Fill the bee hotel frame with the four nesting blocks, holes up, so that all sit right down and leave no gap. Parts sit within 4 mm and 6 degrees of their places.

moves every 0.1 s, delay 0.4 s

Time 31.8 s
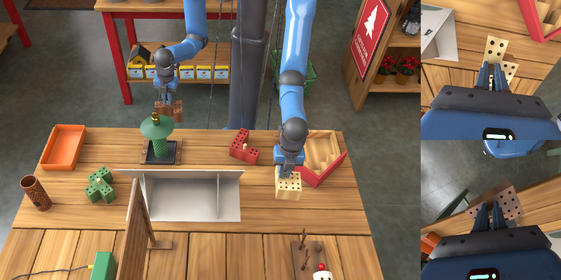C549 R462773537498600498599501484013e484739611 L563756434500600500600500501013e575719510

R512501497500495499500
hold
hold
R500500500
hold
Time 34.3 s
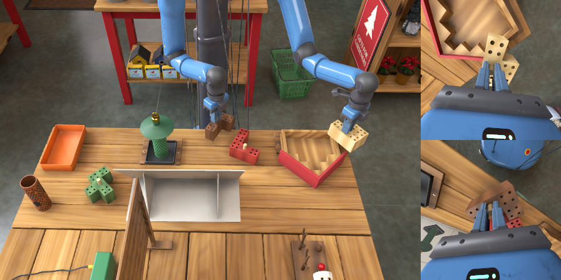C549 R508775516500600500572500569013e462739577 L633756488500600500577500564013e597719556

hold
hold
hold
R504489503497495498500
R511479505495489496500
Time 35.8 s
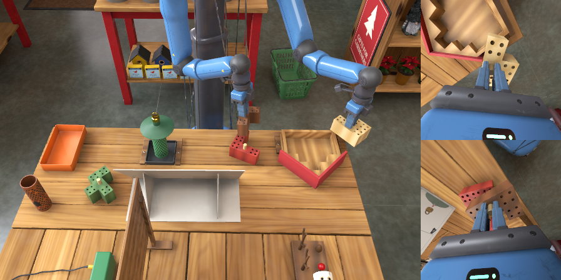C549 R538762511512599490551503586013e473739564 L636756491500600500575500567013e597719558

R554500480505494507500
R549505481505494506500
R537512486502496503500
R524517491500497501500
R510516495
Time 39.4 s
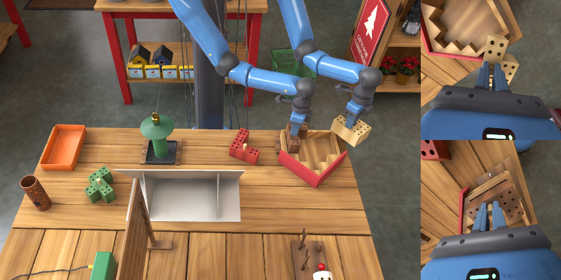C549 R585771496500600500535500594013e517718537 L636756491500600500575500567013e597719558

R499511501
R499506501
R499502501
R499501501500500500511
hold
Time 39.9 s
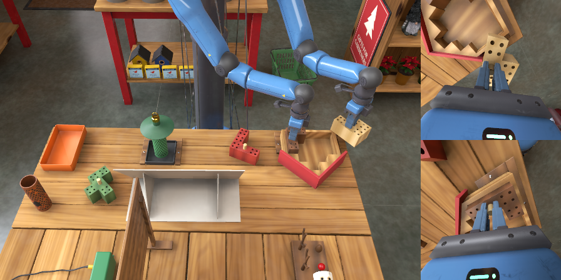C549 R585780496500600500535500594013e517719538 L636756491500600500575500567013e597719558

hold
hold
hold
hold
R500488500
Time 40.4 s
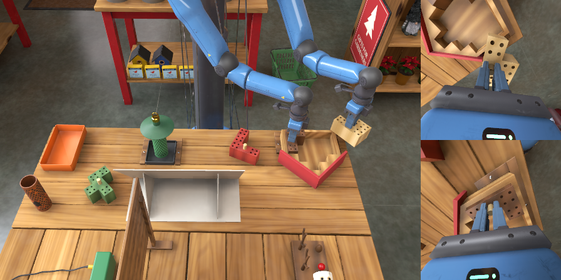C549 R585781496500600500535500594021e517719538 L636756491500600500575500567013e597719558

R498476500500500500510
R491471498
R480474496 L498498501500499500500
R464482493500501500500 L490497501500494500500
R450490489500502500500 L479496501499488499500
R441497487 L467494501496481498500
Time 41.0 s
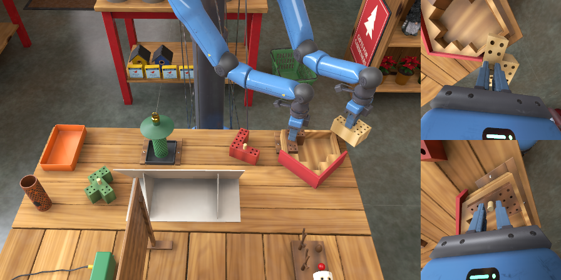C549 R584775496500600500535500594024e515720538 L636756491500600500575500567013e597719558

R437502486500502501500 L459494501493476497500
R436505487500503501500 L461497503493473499500
R437506487500504501500 L467501504495471501500
R438507487500504501500 L472504504497471502500
R438507486500505501500 L475506504499473503500
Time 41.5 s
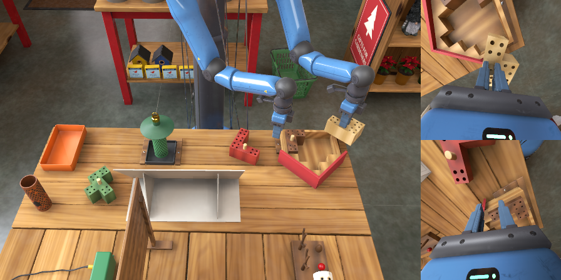C549 R564768490501600500537500593034e503727539 L628755492501600498562501579013e592722560

R437507486500506500500 L479513504503477504500
R437507486500506500500 L483518504506483503500
R439507487500506501500 L490518503506491502500
R442506488500506501500 L496513502504497502500
R451505490500505501500 L500507501
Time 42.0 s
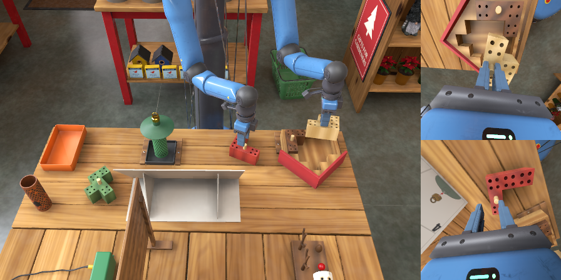C549 R530771483501600500544500590034e485735544 L610756493504600491514508599013e582729568

R461504491500504501500 L501502501501500500500
R471503494500503501500 L501500501
R481502496
R490501498 L500499500
hold
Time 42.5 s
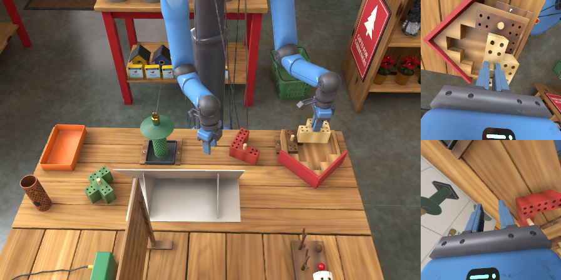C549 R499774475501600500553499585034e474737548 L605764494500600499497501600013e581729567

L500499500
hold
hold
hold
hold
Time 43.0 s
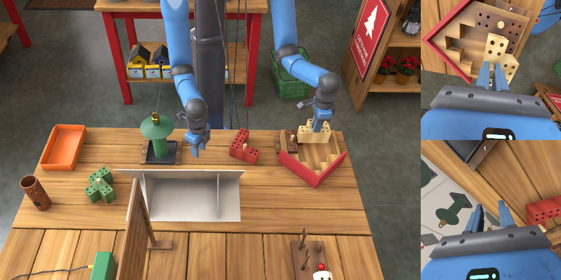C549 R490775473500600500555500583034e472737548 L605764494500600500497500600013e581729567

L500499501
hold
L501499501
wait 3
L500500500
L501501500
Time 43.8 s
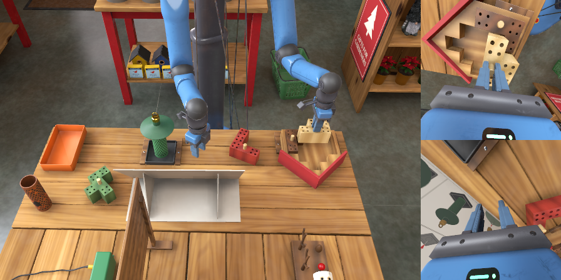C549 R490775473500600500555500583034e472737548 L606764495500600500497500600013e581729567

L501503501
L500504501
L499505501
L499505500
L500505500
L500504500
L500504501
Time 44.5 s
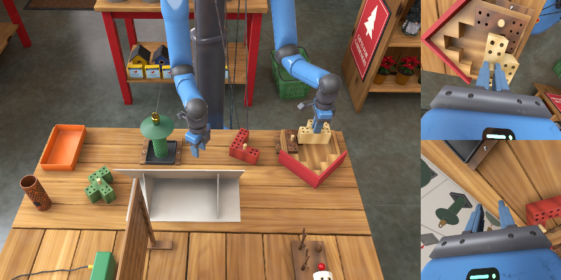C549 R490775473500600500555500583034e472737548 L606766495500600500497500600013e581729568

L500505501
L500505501
L500504500
hold
hold
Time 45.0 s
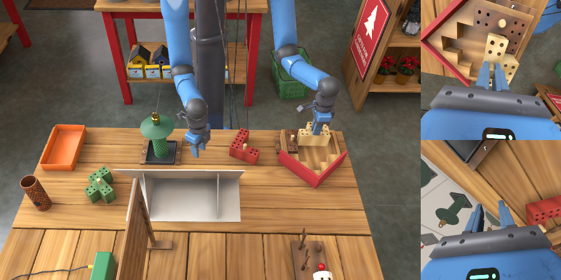C549 R490775473500600500555500583034e472737548 L606769495500600500497500600013e581729568

hold
L499508501
L499516502
L498519502
L498517502
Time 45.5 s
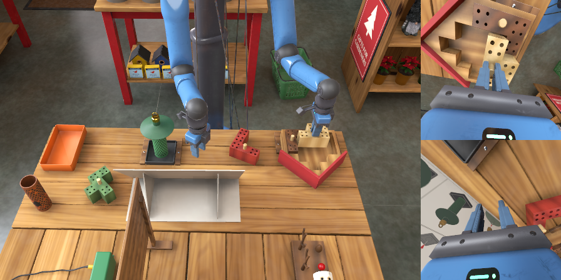C549 R490775473500600500555500583034e472737548 L606771495500600500497500600013e581730569

L498512502
L499506501
L500503501
L500501501500500500511
L500500501
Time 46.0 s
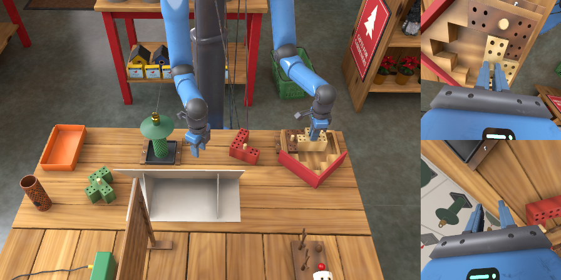C549 R490775473500600500555500583034e472737548 L605779495500600500497500600013e580730570

hold
hold
hold
hold
R494490496498506500500 L500488500
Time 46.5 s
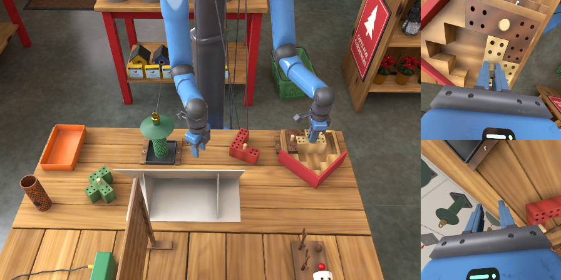C549 R490775473500600500555500583034e472737548 L605781495500600500497500600013e580731571

R488478491495511499500 L499476500500501500510
R481465485490516497500 L493470499500504500500
R475456481486521497500 L484470498501508500500
R470458481486519497500 L471475496501515500500
R467466484489514498500 L459483494500521500500
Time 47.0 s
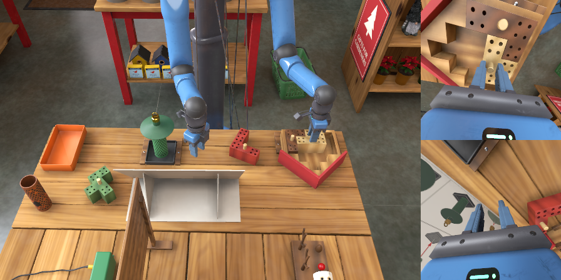C549 R488772472500600498560501580034e472737548 L605778495500600500497500600031e580731571

R456474487492508501500 L450491492500526501500
R444480489494503504500 L444495492500529501500
R438486492496499506500 L441497492500529500500
R436490493498496507500 L440498493500529500500
R435494494501495506500 L440499493500529501500
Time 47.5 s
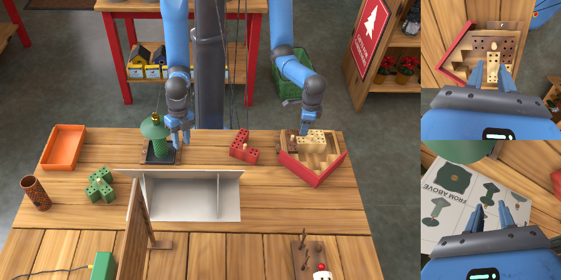C549 R473751462502597475582513556034e469737545 L590765493500600500524500597034e576730568

R435497494504495506500 L441501494500529501500
R436503492507495504500 L445504495500528500500
R439510490510496502500 L452506496500525500500
R447518488514497498500 L464511497500519501500
R456524487517497495500 L476515498500513501500
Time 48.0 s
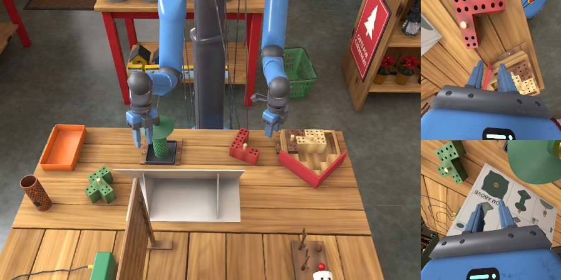C549 R435745457493596473577523560034e458734537 L555765488500600500576500565034e563728564

R462530484514498495500 L486516499500508501500
R467536481508499497500 L495515500
R473538483504500498500 L500510501
R481535487
R489528492
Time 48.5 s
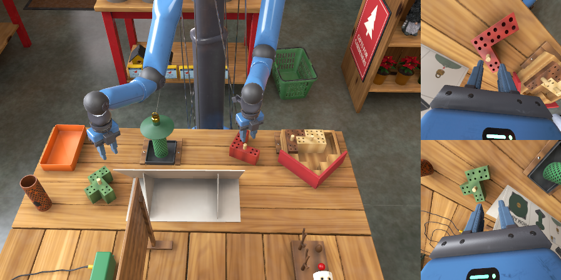C549 R407756450499600496573503568034e443722520 L536771486500600500593500537034e556726562

R496520496 L500500500
R500512499
R501505500
hold
hold
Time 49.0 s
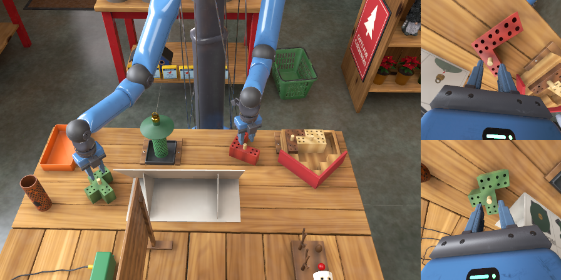C549 R398773444501600500574499568034e437714513 L536774486500600500593500537034e556727563

hold
hold
R501500500
R501500499
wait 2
R500501500 L500501500
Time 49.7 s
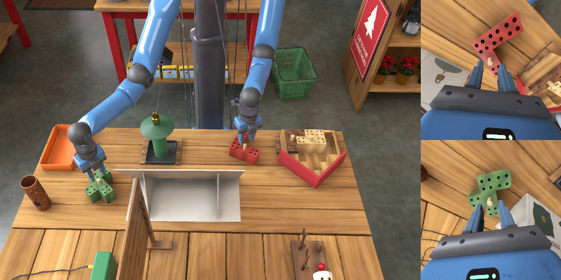C549 R398774444500600500574500568034e437715513 L536774486500600500593500537034e556727563

R499508500 L500508500
R498515500 L499515499
R498518500 L499519499
R499517500 L499518499
R500513500 L499514500
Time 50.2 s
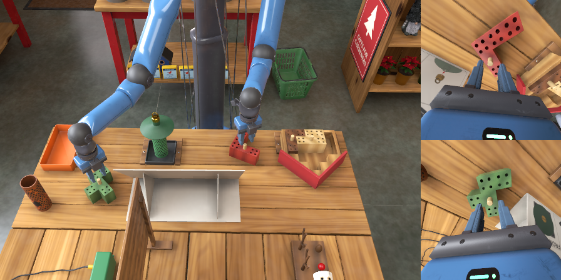C549 R398775443500600500573500568034e437714513 L536774486500600500593500537034e556727563

R500508500 L500508501
R500503500 L500503501
hold
hold
R500500500500500501466 L500500500500500500466
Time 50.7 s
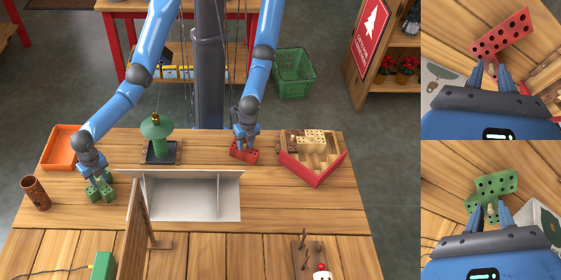C549 R397783443501600500573499568034e436713512 L536783486500600500593500537034e556727563

R500500500
R500499500500500500500
hold
hold
hold
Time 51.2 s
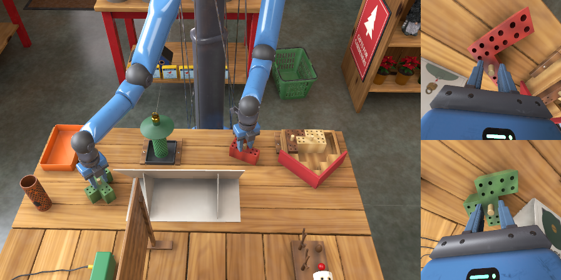C549 R397784443500600500574500568034e436713512 L536784486500600500593500537025e556727563

hold
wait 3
R500487501 L501486500500499500500
R501472504500499500500 L503473499500497500500
R502460514500498500500 L511467497500490500500
R504454525500496500500 L519467496500482500500
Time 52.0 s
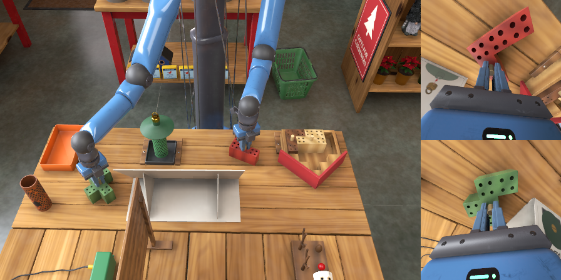C549 R397784443500600500574500568012e436713512 L536784486500600500593500537013e556727563

R505452532498494501500 L525470495500476500500
R505454536495493503500 L528476494500473500500
R510459534492491506500 L532479493500472500500
R518462527487489510500 L536480492500471500500
R531466519485486512500 L542481491500470500500
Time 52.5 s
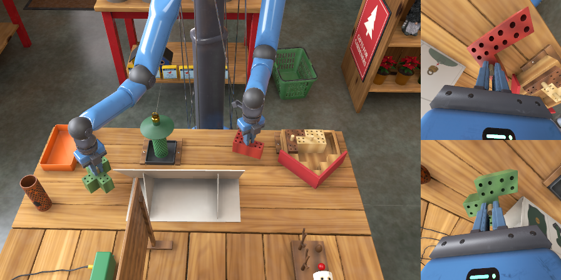C549 R398769448500600500571501570012e438719518 L540771484500600500586500551013e557726562

R546470511487482511500 L548482490499469500500
R557474503490479509500 L555482490498468500500
R564480496492478506500 L559483491497468500500
R567487491495478504500 L561486493497468500500
R568491488496478503500 L560489498498468500500
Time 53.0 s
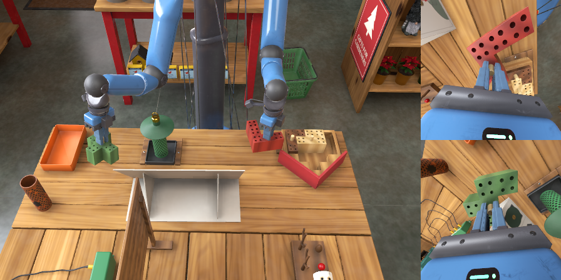C549 R409745465486596476552528581012e452733538 L562759480500600500542500591013e567723556

R568493488497480501500 L558493506498469501500
R569496490498482499500 L556497514498469501500
R566500494500486498500 L553503523499469500500
R558506500502493496500 L550510531500470501500
R550516507504503492500 L542515532502473502500
